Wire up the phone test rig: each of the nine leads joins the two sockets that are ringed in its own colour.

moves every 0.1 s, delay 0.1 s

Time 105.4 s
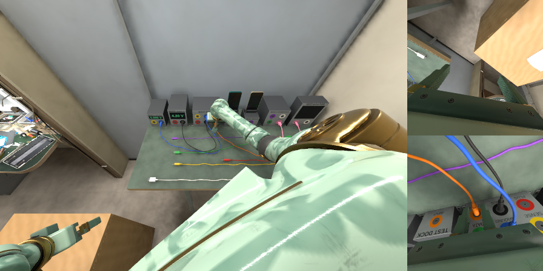C552 R521656396500591541400500500025e562599315 L402632257481591536412500453110e431609173 E460551

R499499499
R499491495
R500481491
R500472483
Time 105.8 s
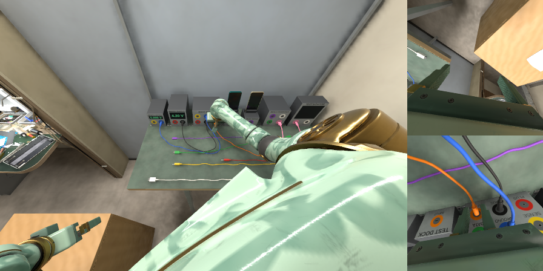C552 R520655395500591541400500500025e563600314 L402632257481592536412500453110e431609173 E460551

R502467477499501500500
R512466473499504500500
R526471474500508500500
R543482481500513500500
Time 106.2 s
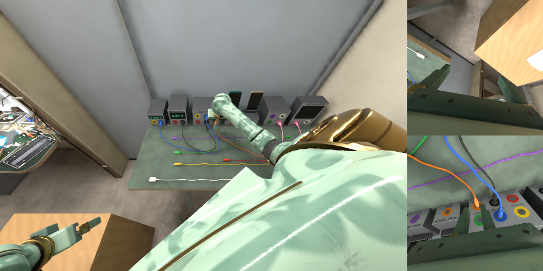C552 R523642387500591541400499502025e568601310 L402632257481592536412500453110e431609173 E460551

R555493490499518500500
R560499496499520499500
R561500498499520499500
R561500498500519500500
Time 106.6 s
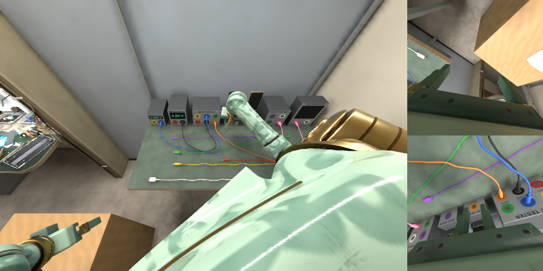C552 R543637382510591539403500525025e578602302 L402632257481591536412500453110e431609173 E460551

R561500498500519500500
R561500498500520500500
R560500498500520499500
R559500497500519499500
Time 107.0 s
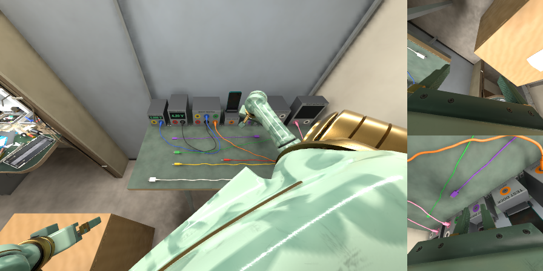C552 R569637381520592535414499551025e585600297 L402632257481591536412500453110e431609173 E460551

R560500497500519500497
R560500497500520500500e513492498
R560500497500520499500
R560500497500519499500
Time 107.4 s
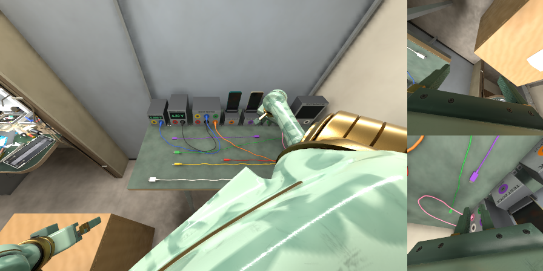C552 R594637379529592528431499573022e590598295 L402632257481591536412500453110e431609173 E460551

R559500497500519500500
R559502497500520500500
R555507497500520500500
R544519497500519499500
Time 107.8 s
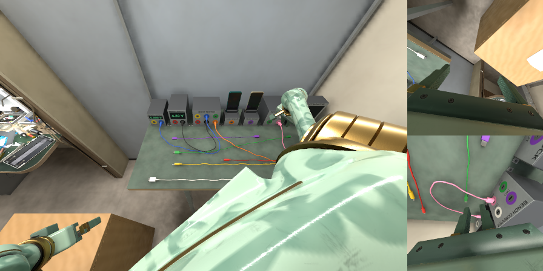C552 R619638378535592519454500589022e594594297 L402632257481591536412500453110e431609173 E460551

R532532497500517499500
R517539498500514499500
R505539499500510499500
R500527500501505499500
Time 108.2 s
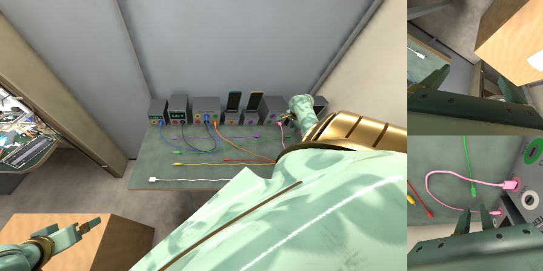C552 R633649377539592509478500597022e594591303 L402632257481591536412500453110e431609173 E460551

R499513500501502500500
hold
R499501500
hold
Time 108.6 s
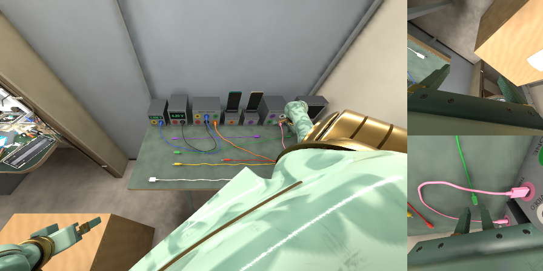C552 R633657377540591507483500598022e592592305 L402632257481591536412500453110e431609173 E460551

hold
hold
R501510500500501500500
R502520501500502500500
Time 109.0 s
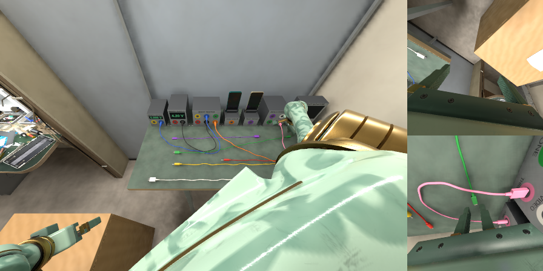C552 R633657377540591507483500598022e592592305 L402632257481591536412500453110e431609173 E460551

R502522501
R501517501
R500509500
R500503500
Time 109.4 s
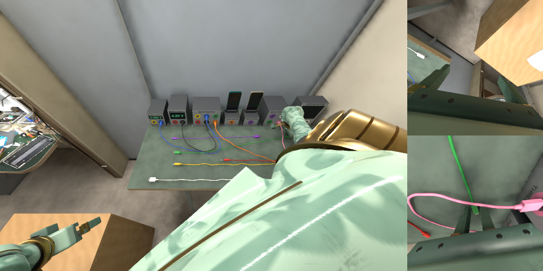C552 R633665377540591506484500599023e589591309 L402632257481591536412500453110e431609173 E460551

R500503500500500500496
hold
hold
hold
R500503501501500501481
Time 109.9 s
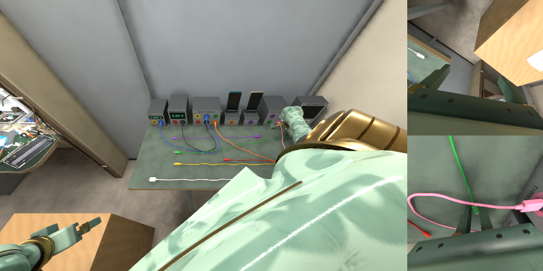C551 R633665377541591506484500599019e589591310 L402632257481591536412500453110e431609174 E460551

hold
hold
R500503500500500500500
R500496500500499500500
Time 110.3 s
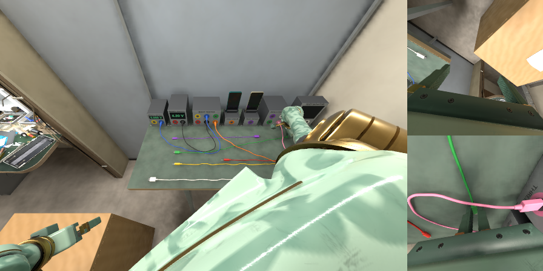C551 R633665377540591506484500599012e589591310 L402632257481591536412500453110e431609174 E460551

R500485501500497500500
R499469501500495500500e515500484
R498456499500492500500e517499481
R493452500500490500500e514499482
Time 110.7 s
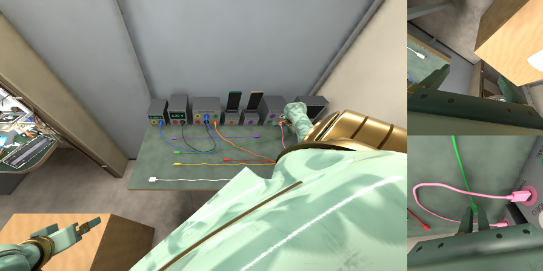C552 R633656377540591509479500598012e592591306 L402632257481591536412500453110e431609173 E460551

R485453501500488500500
R471462502499485500500
R457474503499483500500
R447487504499483500500
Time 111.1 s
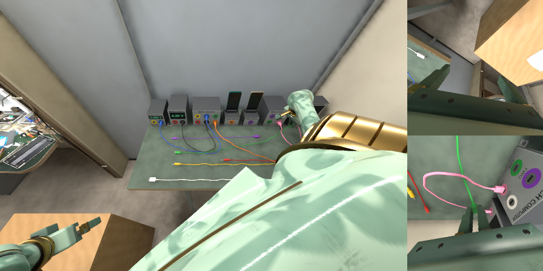C552 R625639378538591516461500592012e596592299 L402632257481592536412500453110e431609173 E460551

R443495504500483500500
R442499504500483501500
R442500504500483501500
R442500504499483500500e490507502
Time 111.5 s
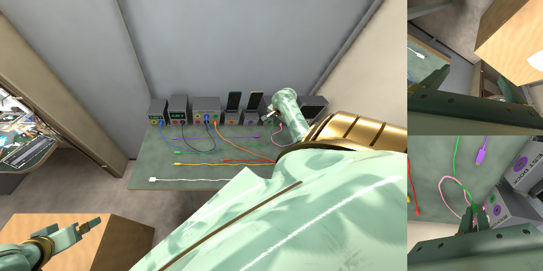C552 R602637380533591525440500580012e592597296 L402632257481592536412500453110e431609173 E460551

R441501503500483500500e490506504
R441500504500483501500
R441500503500483501500
R442499503500483500500
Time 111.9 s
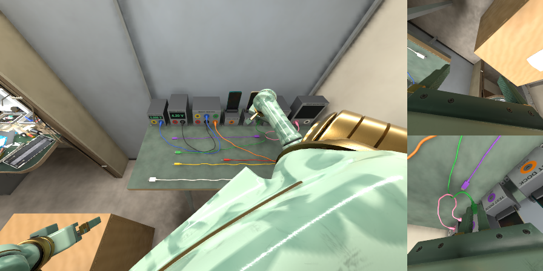C552 R577637382526591532422500563012e587599297 L402631257481591536412500453110e431609173 E460551

R443500503500483500500
R442500504500483501500
R442500503500483501500
R443499503500484500500
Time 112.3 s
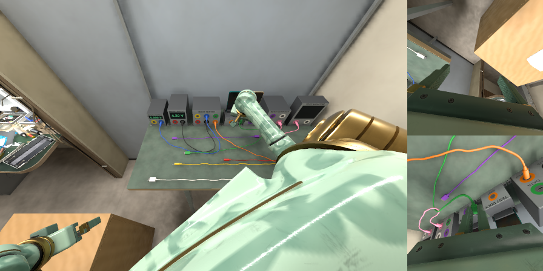C552 R552637383517591537409500542012e579601302 L402632257481591536412500453110e431609173 E460551

R443499503500484500500
R443501504500483501500
R446504506500482501500e480496516
R458510510500483501500e486494516
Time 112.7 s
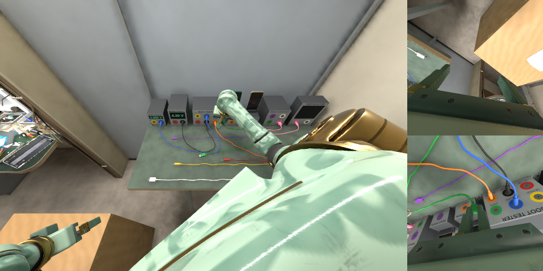C552 R528637385508591540402500518012e569602308 L402632257481591536412500453110e431609173 E460551

R477516515500486501500e495493513
R492516515500490501500
R500508511
R501502505
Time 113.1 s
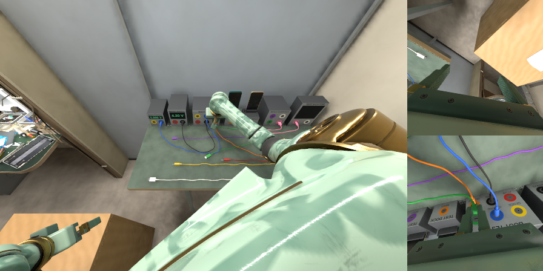C552 R519643390500592540400500500012e565600313 L402632257481592536412500453110e431609173 E460551

hold
hold
hold
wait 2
R501498502
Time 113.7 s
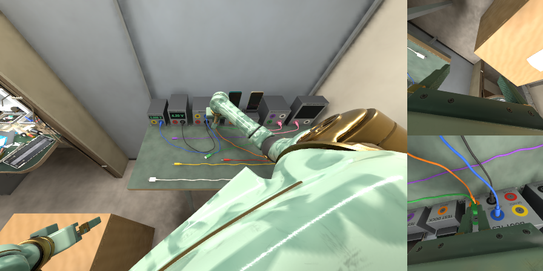C552 R519643391500591541400500500012e565599314 L402632257481591536412500453110e431609173 E460551

R503498505
R504497507
R504497507
R502498507
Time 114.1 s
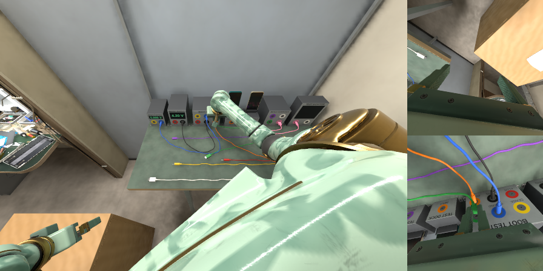C552 R520643393500591541400500500012e565599315 L402632257481591536412500453110e431609173 E460551

R501499506
R500499506
R500498506
hold
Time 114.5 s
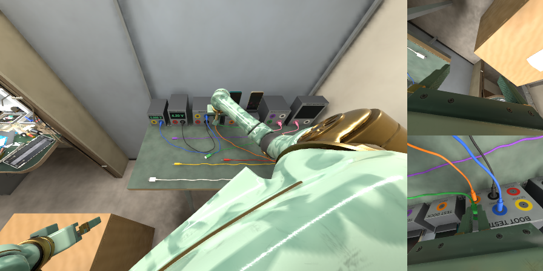C552 R521643396500592540400500500012e564598317 L402632257481591536412500453110e431609174 E460551

hold
hold
R501499508
R501500511
R501500511
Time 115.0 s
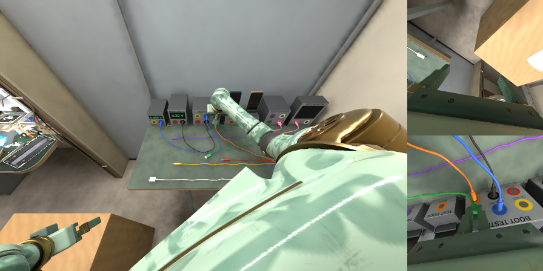C551 R520643396500592539400500500012e563597318 L402632257481591536412500453110e431609174 E460551

hold
hold
R501500509
R501500510
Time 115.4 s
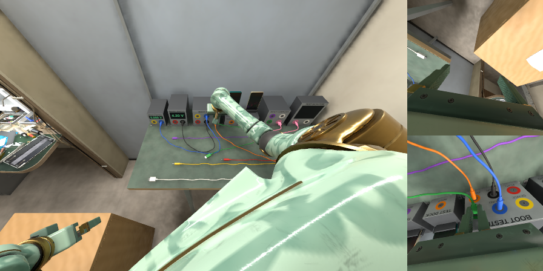C551 R520643398500592539400500500012e563597319 L402632257481591536412500453110e431609174 E460551

R501500511
hold
hold
R501500505
R501499499
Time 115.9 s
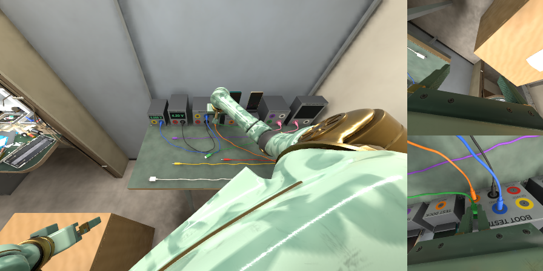C551 R520643398500592538400500500012e562597319 L402632257481591536412500453110e431609174 E460551

R501499498
hold
hold
hold
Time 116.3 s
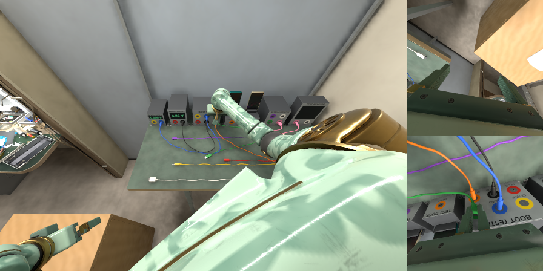C552 R521643396499591541400499500012e564597317 L402632257481592535412500453110e431609173 E460551

R500499499500500499514
hold
hold
hold
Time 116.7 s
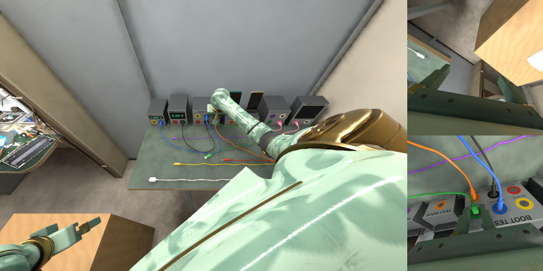C552 R521643397500591541400500500026e564597317 L402632257481591536412500453110e431609173 E460551

R500498499
R500491496
R500482490
R500476479
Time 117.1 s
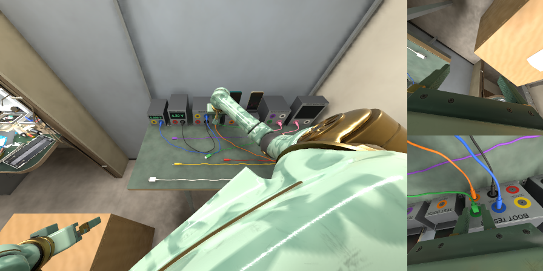C552 R521640395500591541400500500026e564598317 L402632257481592536412500453110e431609173 E460551

R500475470500498500500
R498483468500492500500
R496493471499485500500
R494500475499481500500
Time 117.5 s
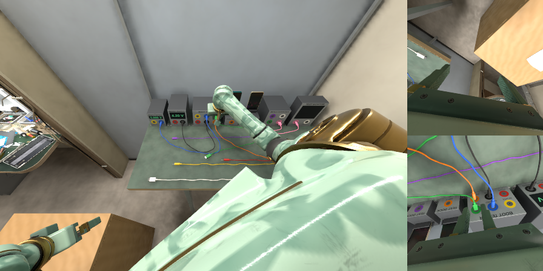C552 R520632384497591541400500493026e569600312 L402632257481591536412500453110e431609174 E460551

R494502479499480500500
R495502483500480500500
R495502484500480500500
R495502485500480500500
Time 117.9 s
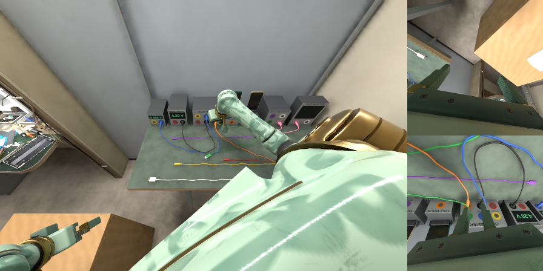C552 R518632376486591538406500465026e577599308 L402632257481591536412500453110e431609173 E460551

R494502485499480500500
R495501486499480500500
R495502486500480500500
R496502486500480500500
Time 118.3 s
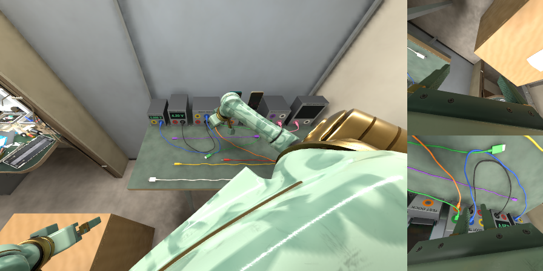C552 R516633370476591532420500440026e583596307 L402632257481591536412500453110e431609173 E460551

R495502485500480500500
R495502486500480500500
R495502486500480500500
R496502485499481500500
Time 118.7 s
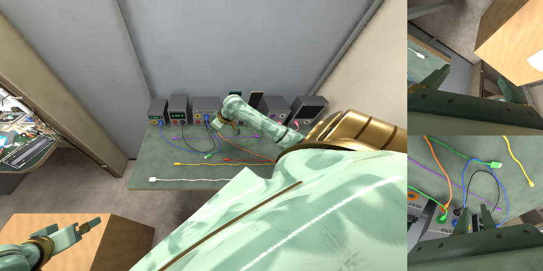C552 R513634364467591524441500419026e587594307 L402632257481591536412500453110e431609173 E460551

R496502485499481500500
R496502485500480500500
R497502486500480500500e503498500
R497503486500480500500
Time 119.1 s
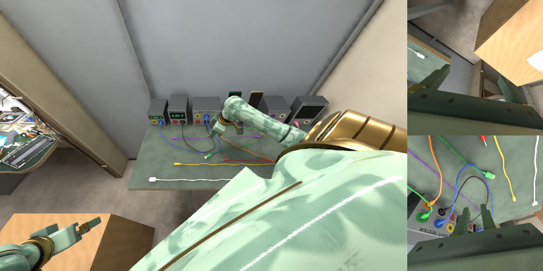C552 R512635358462591514467500406026e590591308 L402632257481591536412500453110e431609173 E460551

R497504486500480500500
R497504486500480500500
R497504486500481500500
R497505486500481500500
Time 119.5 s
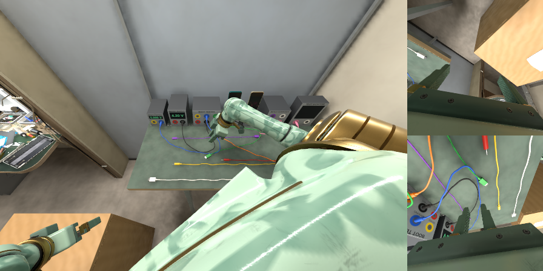C552 R510636352460591502495500400026e590591308 L402632257481591536412500453110e431609173 E460551

R497507487500480500500
R498509487499480500500e494503502
R498511488499480500500
R498517489500481500500
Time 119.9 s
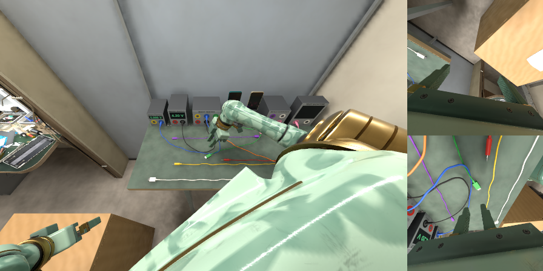C552 R509640347461591490524500403026e589591309 L402632257481591536412500453110e431609173 E460551

R499524491500481500500
R500533494500483500500
R501537498500486500500
R500527499501492500500
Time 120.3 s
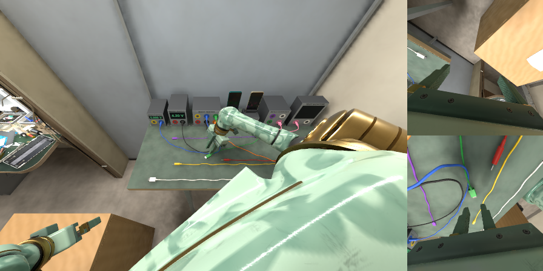C552 R509651343465591480548500412026e585594309 L402632257481591536412500453110e431609173 E460551

R500512500501497500500
hold
R500500500
hold
hold
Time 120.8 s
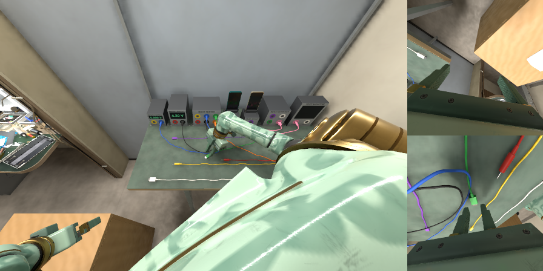C552 R509657343466591479553500415026e582596308 L402632257481591536412500453110e431609173 E460551

hold
R501511500500501500497
R501521500e491510491
R500522500500501500500
R500515500
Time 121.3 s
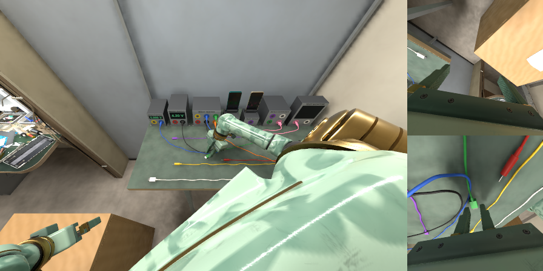C552 R509661343465591479552500415023e580598307 L402632257481591536412500453110e431609173 E460551

R500508500
R501506499500500500497
hold
R501505498499500499481
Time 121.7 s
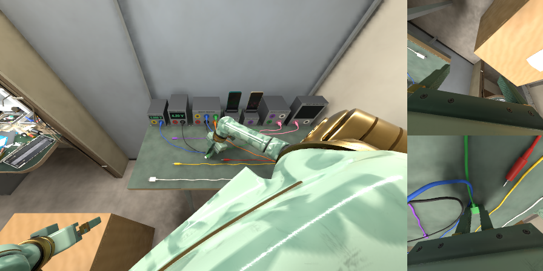C551 R509664344464591480552501414019e578600306 L402632257481591536412500453110e431609174 E460551

hold
hold
hold
R501493498499503499500
R501479498499506499500
